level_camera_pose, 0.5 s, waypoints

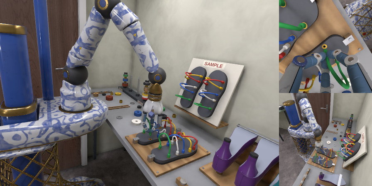R 87 366 638, 1 100 2, -76 -1 65, 3, tips 0 -8 146, 11 5 147, -7 4 147. Base. Camera 451, 3 29 96, 100 -9 0
R522591409501600502424499565003t500500500i500500500m500500500 B500500500

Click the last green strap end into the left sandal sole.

R523597410500600504425497566000t500505497i489495495m509495495
